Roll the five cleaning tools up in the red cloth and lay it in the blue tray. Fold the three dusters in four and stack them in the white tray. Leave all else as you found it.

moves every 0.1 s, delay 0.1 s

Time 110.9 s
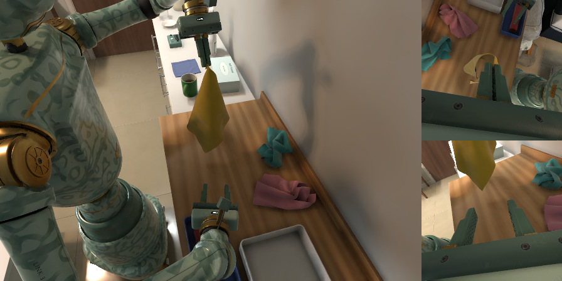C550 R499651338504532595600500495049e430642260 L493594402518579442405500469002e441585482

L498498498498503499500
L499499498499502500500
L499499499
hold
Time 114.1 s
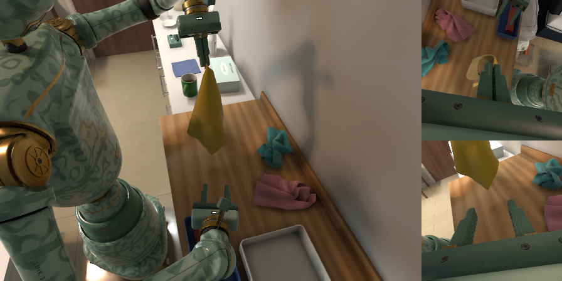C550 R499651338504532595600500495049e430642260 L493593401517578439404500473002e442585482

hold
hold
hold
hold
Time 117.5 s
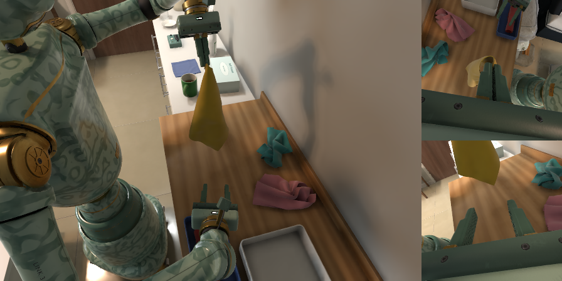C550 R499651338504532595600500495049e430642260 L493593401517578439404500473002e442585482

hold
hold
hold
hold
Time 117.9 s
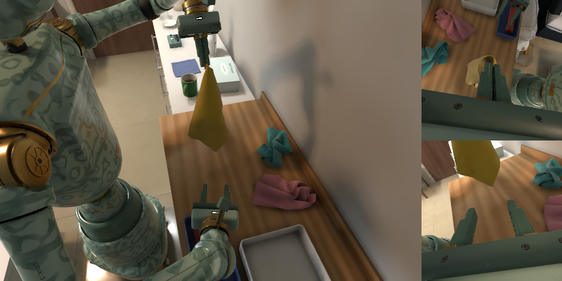C550 R499651338504532595600500495049e430642260 L493593401517578439404500473002e442585482

hold
hold
hold
hold
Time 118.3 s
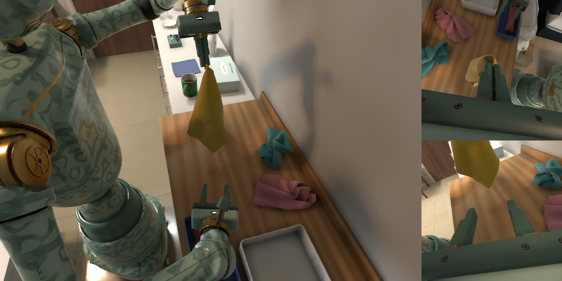C550 R499651338504532595600500495049e430642260 L493593401517578439404500473002e442585482

hold
hold
hold
hold
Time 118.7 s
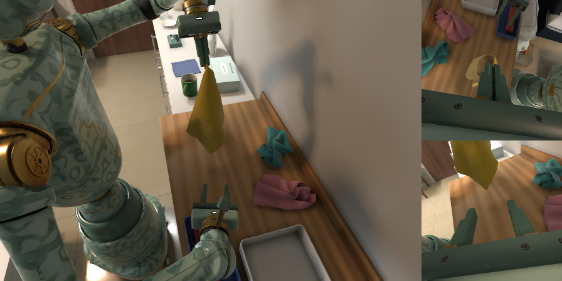C550 R499651338504532595600500495049e430642260 L493593401517578439404500473002e442585482

hold
hold
hold
hold
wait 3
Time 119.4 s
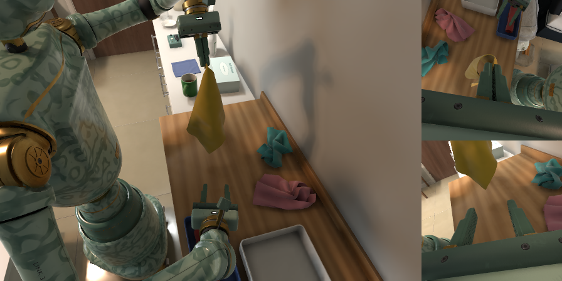C550 R499651338504532595600500495049e430642260 L493593401517578439404500473002e442585482

hold
hold
hold
hold
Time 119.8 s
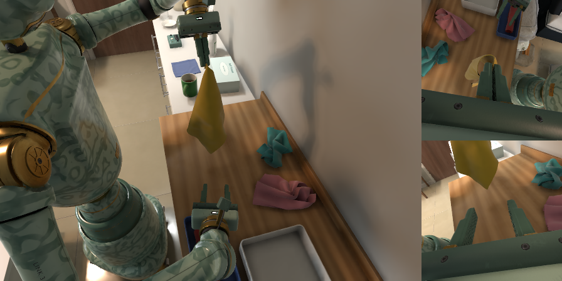C550 R499651338504532595600500495049e430642260 L493593401517578439404500473002e442585482

hold
hold
hold
hold
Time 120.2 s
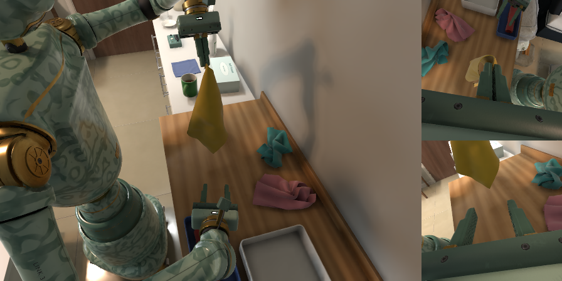C550 R499651338504532595600500495049e430642260 L493593401517578439404500473002e442585482

hold
hold
hold
hold
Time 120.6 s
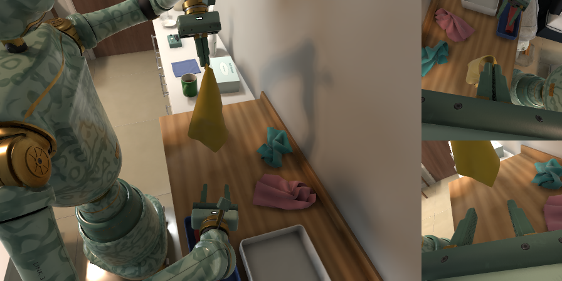C550 R499651338504532595600500495049e430642260 L493593401517578439404500473002e442585482

hold
hold
hold
hold
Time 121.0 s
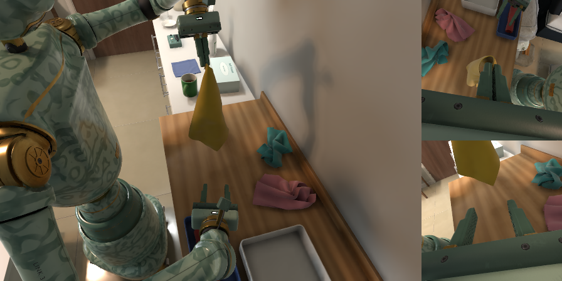C550 R499651338504532595600500495049e430642260 L493593401517578439404500473002e442585482

hold
hold
hold
hold
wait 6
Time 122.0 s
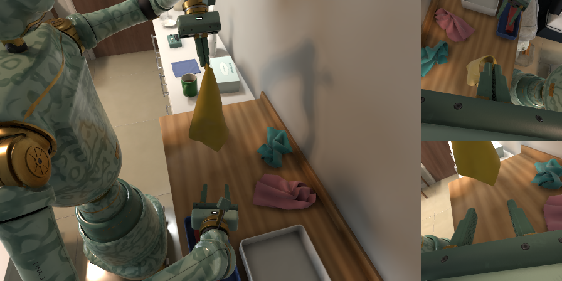C550 R499651338504532595600500495049e430642260 L493593401517578439404500473002e442585482

hold
hold
hold
hold
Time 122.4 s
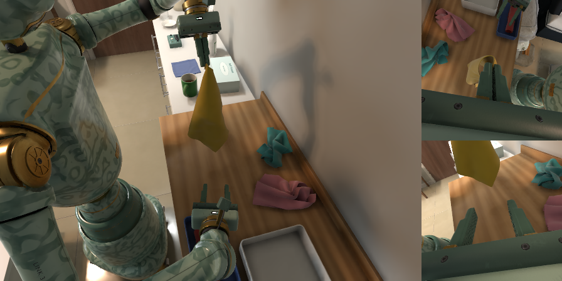C550 R499651338504532595600500495049e430642260 L493593401517578439404500473002e442585482

hold
hold
hold
hold
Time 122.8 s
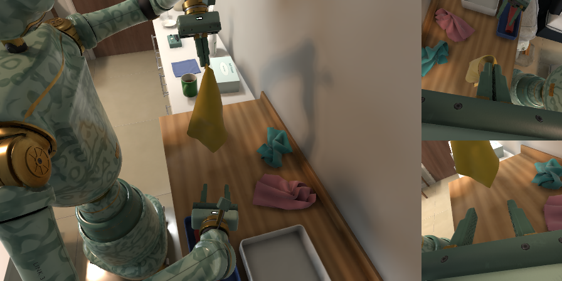C550 R499651338504532595600500495049e430642260 L493593401517578439404500473002e442585482

hold
hold
hold
hold
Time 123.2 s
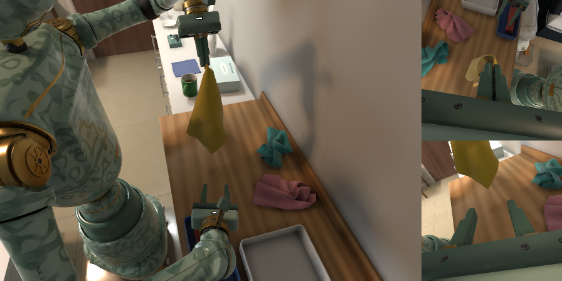C550 R499651338504532595600500495049e430642260 L493593401517578439404500473002e442585482

hold
L499500500500502499500
L499500500501505497500
L499500500502506497500
L499500500502506497500
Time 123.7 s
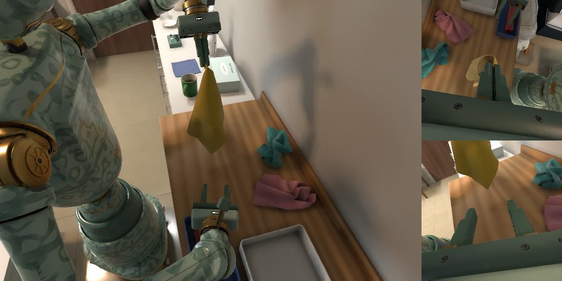C550 R499651338504532595600500495049e430642260 L493594401516578439403502476002e442586482

L499500500502507496500
L499500500502508495500
L499499500502508495500
L499500500503509495500
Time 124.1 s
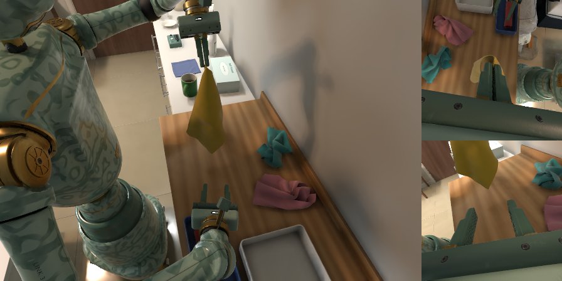C550 R499651338504532595600500495049e430642260 L492594401514579440401508487002e443586481

L499500500503510495500
L499500500503511494500
L498501499503512493500
L498501499504513493500
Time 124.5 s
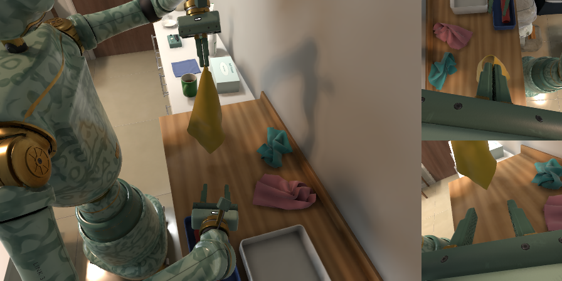C550 R499651338504532595600500495049e430642260 L492594401512580442401517503002e444587480

L499500500504513493500
L499500500504514493500
L498501500504515492500
L498501500504515492500
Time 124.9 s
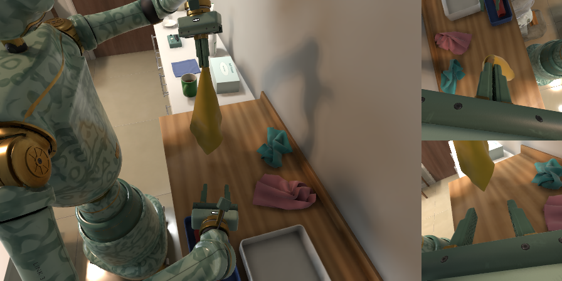C550 R499651338504532595600500495049e430642260 L492594401509582444407527524002e445587477

L498500500504515492500
L499500499505515492500
L499500499505515492500
L499500500504514492500
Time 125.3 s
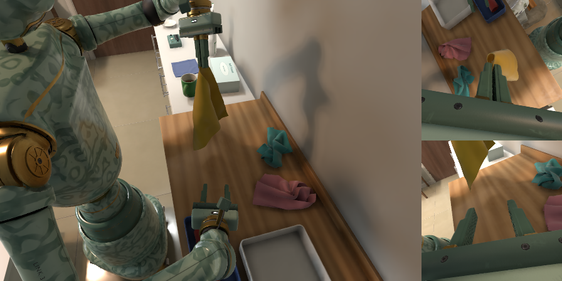C550 R499651338504532595600500495049e430642260 L491595400507585448419535546002e447587475

L498501500503513492500
L498501500503513492500
L499500500504513493500
L499500499504511494500
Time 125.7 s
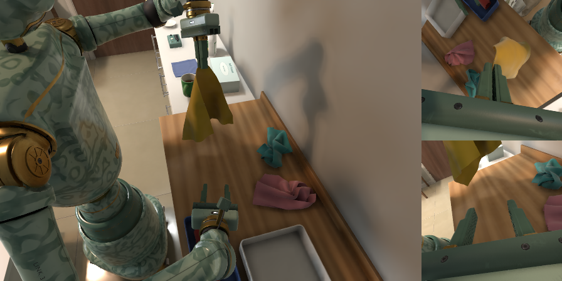C550 R499651338504532595600500495049e430642260 L491595400508587451435541564002e448588473

L499500500503510494500
L498500500503510495500
L498500500502509496500
L499500500502508496500
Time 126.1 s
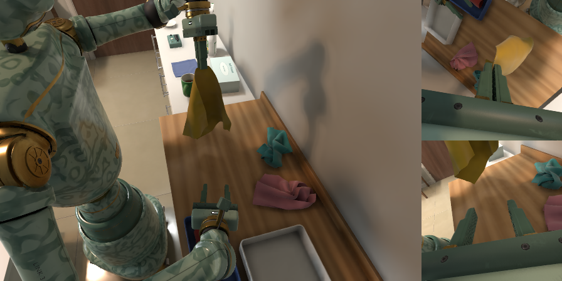C550 R499651338504532595600500495049e430642260 L490596400507589455450543576002e449588472

L499500500502507496500
L499500500502506496500
L499500500502506497500
L499500500501505497500
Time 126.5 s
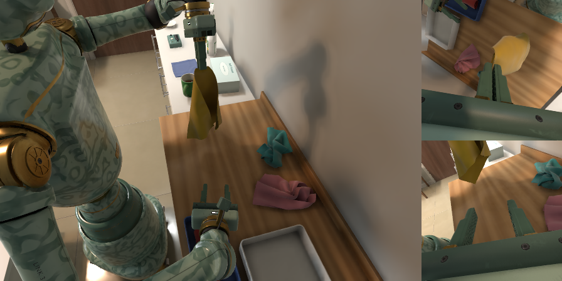C550 R499651338504532595600500495049e430642260 L490596400508590456462543582002e449589471

L500500500501503498500
hold
hold
hold
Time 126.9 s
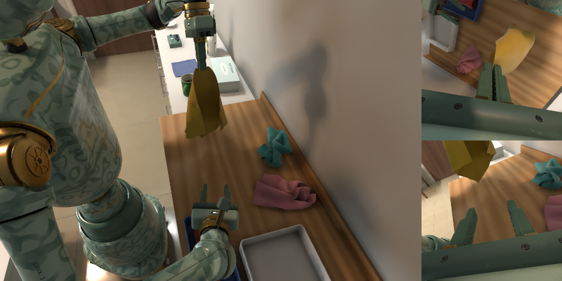C550 R499651338504532595600500495049e430642260 L490596400508590457467543584002e450589471

hold
hold
hold
hold
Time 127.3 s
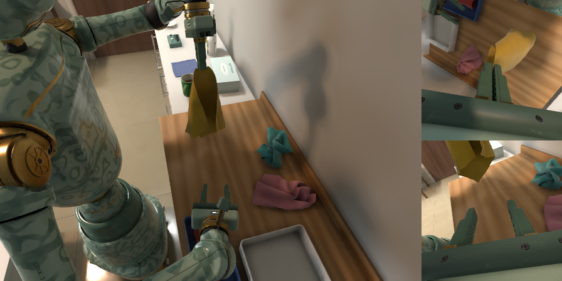C550 R499651338504532595600500495049e430642260 L490596400508590458467543584002e450589471

hold
hold
hold
hold
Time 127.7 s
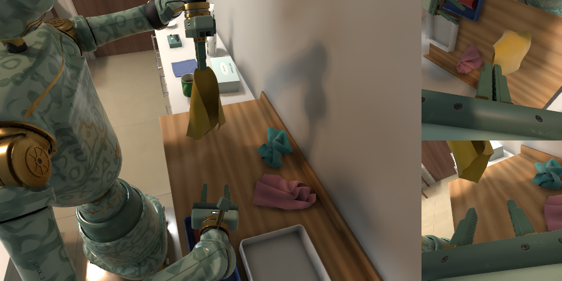C550 R499651338504532595600500495049e430642260 L490596400508590457467543584002e450589471

hold
hold
hold
hold
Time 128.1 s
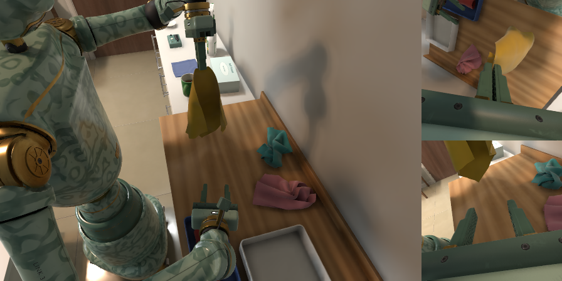C550 R499651338504532595600500495049e430642260 L490596400508590457467543584002e450589471

hold
hold
hold
hold
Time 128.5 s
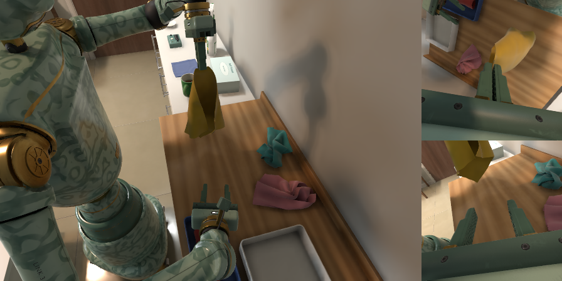C550 R499651338504532595600500495049e430642260 L490596400508590457467543584002e450589471

hold
hold
hold
hold
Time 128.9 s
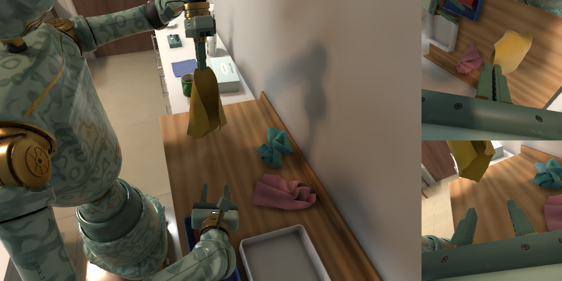C550 R499651338504532595600500495049e430642260 L490596400508590457467543584002e450589471

hold
hold
hold
hold
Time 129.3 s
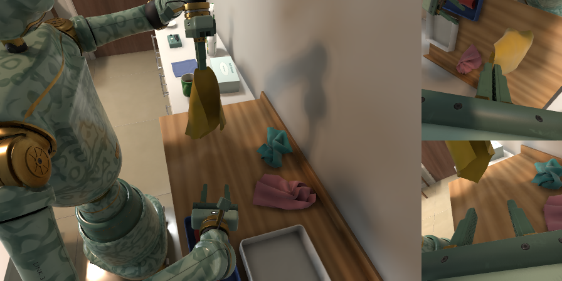C550 R499651338504532595600500495049e430642260 L490596400508590457467543584002e450589471

hold
hold
hold
hold
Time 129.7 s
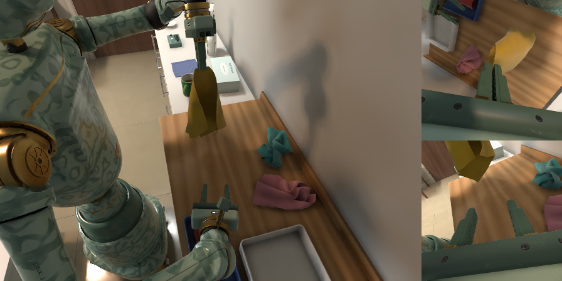C550 R499651338504532595600500495049e430642260 L490596400508590457467543584002e450589471

hold
hold
hold
hold
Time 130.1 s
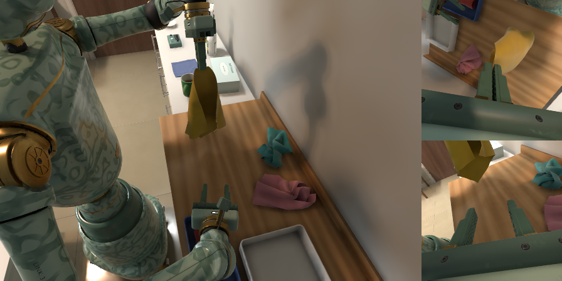C550 R499651338504532595600500495049e430642260 L490596400508590457467543584002e450589471

hold
hold
hold
hold
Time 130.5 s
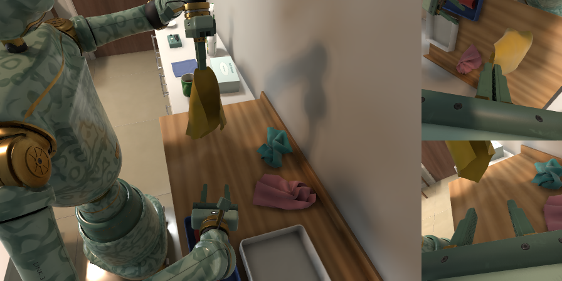C550 R499651338504532595600500495049e430642260 L490596400508590457467543584002e450589471

hold
hold
hold
hold
